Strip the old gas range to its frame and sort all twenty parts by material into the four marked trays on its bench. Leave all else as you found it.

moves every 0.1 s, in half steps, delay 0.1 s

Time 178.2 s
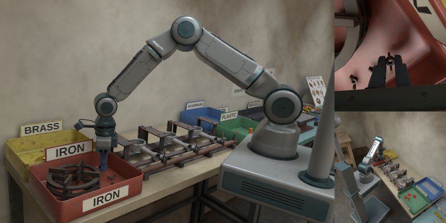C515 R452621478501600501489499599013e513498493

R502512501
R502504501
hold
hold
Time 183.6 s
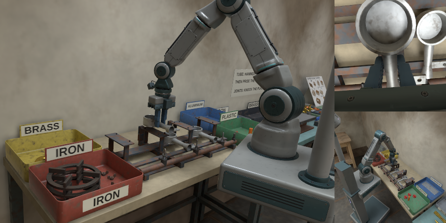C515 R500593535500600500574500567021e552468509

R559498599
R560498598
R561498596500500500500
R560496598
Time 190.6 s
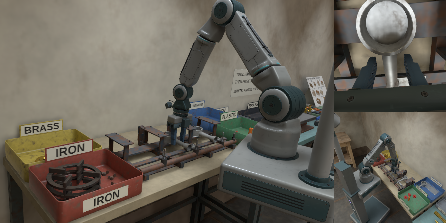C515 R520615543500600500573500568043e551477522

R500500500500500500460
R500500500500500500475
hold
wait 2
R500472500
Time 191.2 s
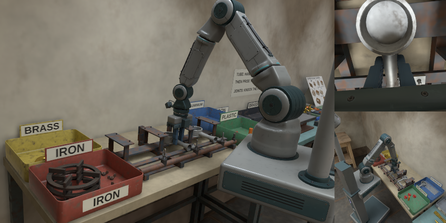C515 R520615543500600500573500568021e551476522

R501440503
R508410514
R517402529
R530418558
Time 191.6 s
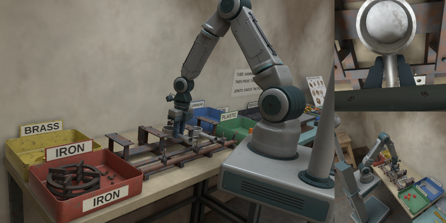C515 R520605544500600500573500568021e557470518

R541444582
R551470597
R552484602e540514541
R555490602e537520546
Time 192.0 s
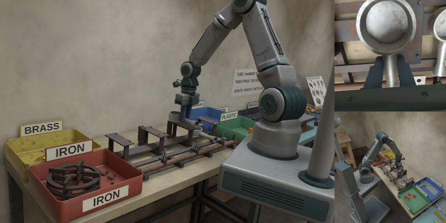C515 R528592559500600500573501568021e569466519

R554492603e533524546
R552492602e529524544
R553492601e528528546
R555490602e528532546
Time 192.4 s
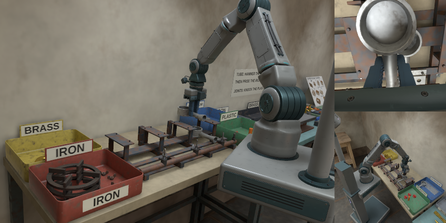C515 R539591579499600500573501568021e576471528

R554490603e527536545
R552490602501500498500e526540546
R552492602e523542547
R553492601
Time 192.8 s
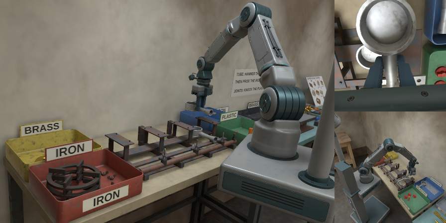C515 R549589600500600499573501568021e582478537

R552492602
R552490602
R554494603
R553506601
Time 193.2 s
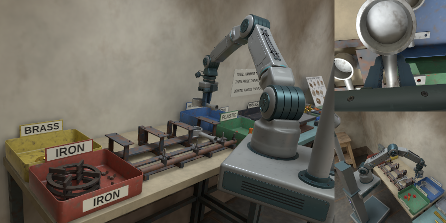C515 R560588621500600499573500568021e586488547

R550522599
R543546587
R535568573
R524592552
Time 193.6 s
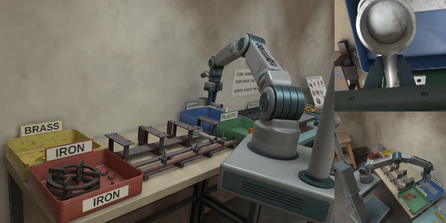C515 R570592641500600499573501568021e588508558

R514604534
R505606515
R501596506
R499566502
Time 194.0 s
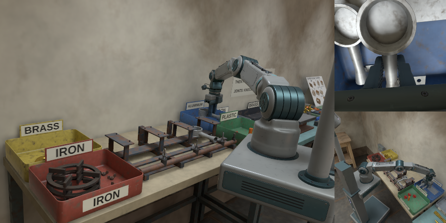C515 R574612648500600499573501568021e588530565

R498538499500500500522
hold
R498502499
hold
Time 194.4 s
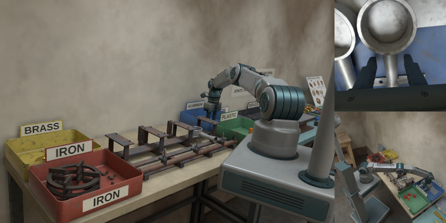C515 R574622648500600500573500568043e587537565

R500502500
hold
hold
hold
R499472497
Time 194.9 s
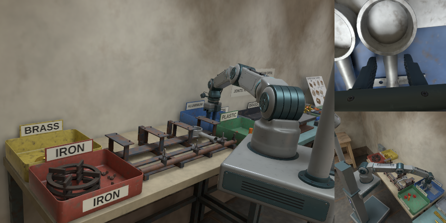C515 R574622649500600500573500568043e587537565

R498440492
R495412481
R491406464
R483412443
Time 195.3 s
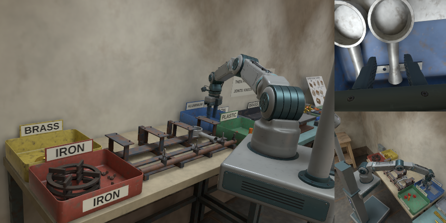C515 R574610646500600500573500568043e588527564

R478426421e512370453
R474450404
R472470396
R470488392
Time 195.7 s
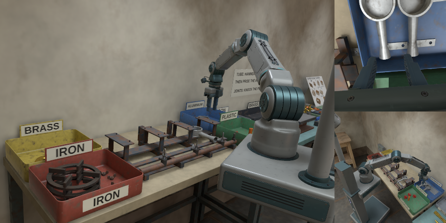C515 R569596630500600500573500568043e589501555

R468496391
R469500390
R469500390
R469500390
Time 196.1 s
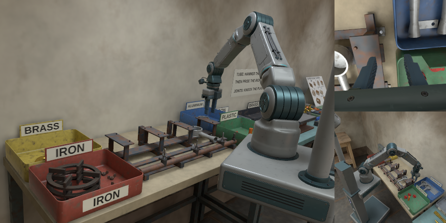C515 R562595608500600500573500568043e587484544

R468500391
R468500391
R469500394
R474500409
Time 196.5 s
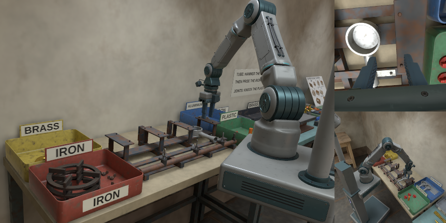C515 R556595586500600500573500568043e584473533

R480500426
R488500458
hold
hold
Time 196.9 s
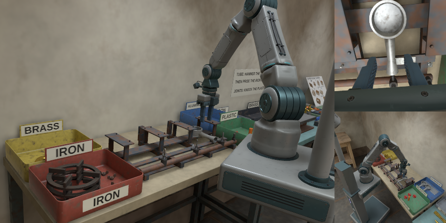C515 R553595573500600500573500568043e581468525

hold
hold
R500516500
R500536500
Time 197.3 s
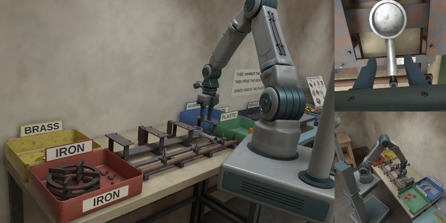C515 R553595573500600500573500568043e581468526

R500556500502502501500
R500564500
R501566498
R502562501
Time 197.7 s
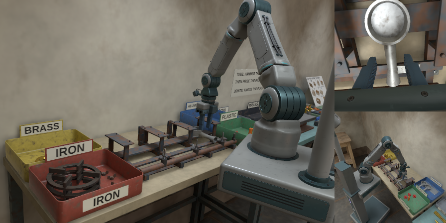C515 R553607573500600500574500568043e578473531

R499546502
R500528500
hold
R501504498
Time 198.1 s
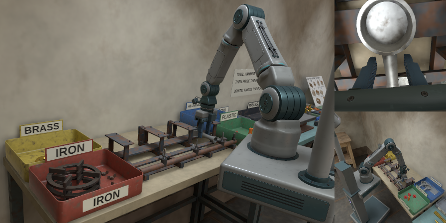C515 R553615573500600500574500567043e575479537

hold
R500500500500500500460
R500498500500500500460
R500498500500500500472
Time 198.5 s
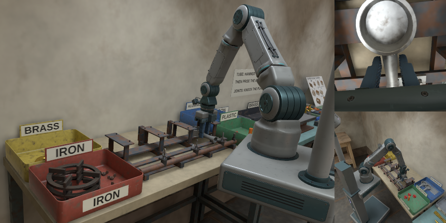C515 R553615573500600500574500567022e575479537

hold
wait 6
R500470500
R501440503e528464470
R506410513501500498500
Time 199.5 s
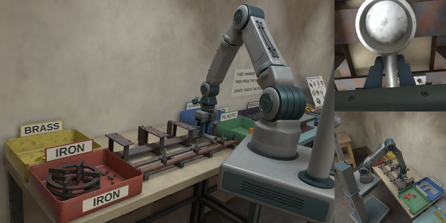C515 R553614573500600500574500568021e575478536

R514402527502500497500
R521410553505500496500
R531428575507500493500
R540452595508500491500
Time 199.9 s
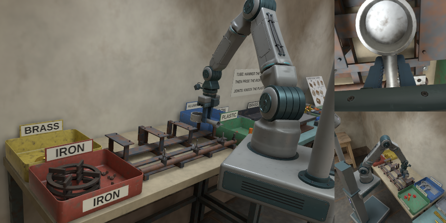C515 R555596579502600502574497568021e582469528

R542472603508500491500
R544488604507500493500
R546496605507500493500
R544500607510500492500
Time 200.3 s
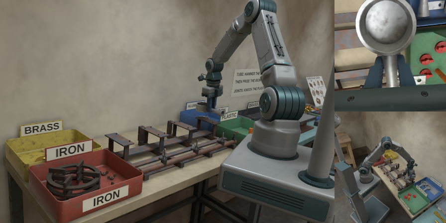C515 R563589599507599507573490567021e583473532

R544500607510500492500
R544500607510500492500
R544500607508500491500
R543500609508500491500
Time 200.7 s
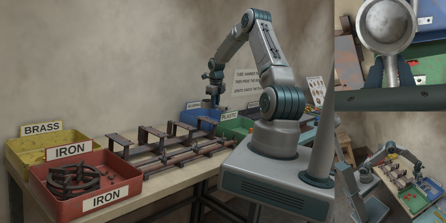C515 R572589621513598512573482566021e584482542

R542498608509500494500
R543500606509500494500
R544504604510500492500
R538526599508498491500
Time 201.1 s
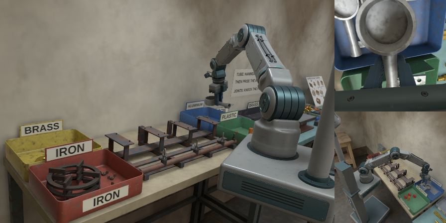C515 R581589642518597517572475565021e585497553

R534550586508498491500
R524580564507500493500
R516596543508500495500
R507604523
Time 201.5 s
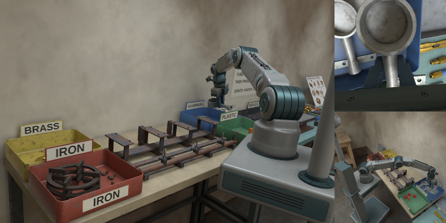C515 R589598660523595521570468564021e585520562

R503596511
R498568503
R497536501501500498522
R498510499
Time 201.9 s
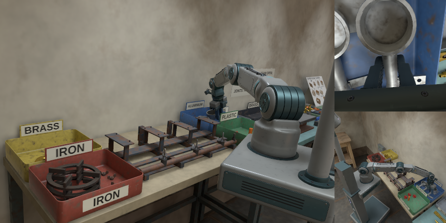C515 R590617663524594523570467564021e585536565

hold
hold
hold
R500500500
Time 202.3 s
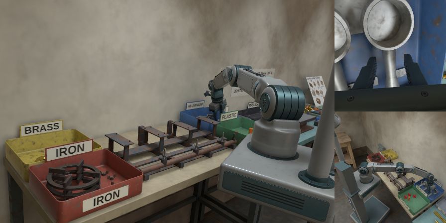C515 R590619663525594523569466563043e584537565

hold
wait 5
R501502498
hold
R500500500
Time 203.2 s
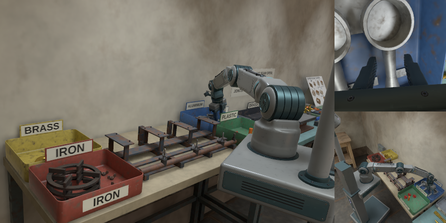C515 R590619663525594523569466563043e584538565

hold
R498496499
R494478494
R492456490
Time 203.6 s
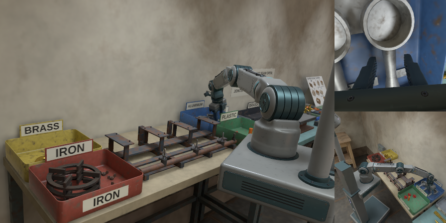C515 R590619663525594523569466563043e584537565

R492440486498500503500
R496440476496500507500
R498436454492500509500e524404480
R497432428488500512540
